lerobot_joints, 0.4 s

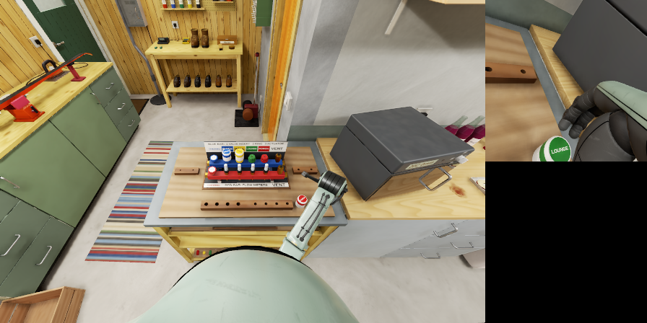R joints 32 16 106 -6 -86 9, 574 -311 961, 0 0 -100, 74 -67 0, 52, tips 19 20 149, 31 91 150, 8 91 150, -13 48 79. Torso joints 703. Base. Head 7 49. Camera 107 9 1680, 65 8 -75, 12 -99 0
{"j1.pos": 31.9, "j2.pos": 16.4, "j3.pos": 106.2, "j4.pos": -6.3, "j5.pos": -86.0, "j6.pos": 8.8, "grip.pos": 45, "thumb_x.pos": 19.4, "thumb_y.pos": 20.0, "thumb_z.pos": 148.5, "index_x.pos": 31.0, "index_y.pos": 91.5, "index_z.pos": 150.1, "middle_x.pos": 8.1, "middle_y.pos": 91.3, "middle_z.pos": 149.9, "ring_x.pos": -13.3, "ring_y.pos": 48.3, "ring_z.pos": 79.3, "t1.pos": 703.2, "forward.pos": 0.0, "left.pos": 0.0, "turn_left.pos": 0.0, "pan.pos": 7.0, "tilt.pos": 49.0}

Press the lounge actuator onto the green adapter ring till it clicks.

{"j1.pos": 31.8, "j2.pos": 15.3, "j3.pos": 104.4, "j4.pos": -6.3, "j5.pos": -83.1, "j6.pos": 9.1, "grip.pos": 34, "thumb_x.pos": 19.5, "thumb_y.pos": 25.9, "thumb_z.pos": 148.5, "index_x.pos": 31.0, "index_y.pos": 83.1, "index_z.pos": 150.1, "middle_x.pos": 8.1, "middle_y.pos": 83.0, "middle_z.pos": 149.9, "ring_x.pos": -13.3, "ring_y.pos": 48.3, "ring_z.pos": 79.4, "t1.pos": 703.2, "forward.pos": 0.0, "left.pos": 0.0, "turn_left.pos": 0.0, "pan.pos": 6.9, "tilt.pos": 49.0}
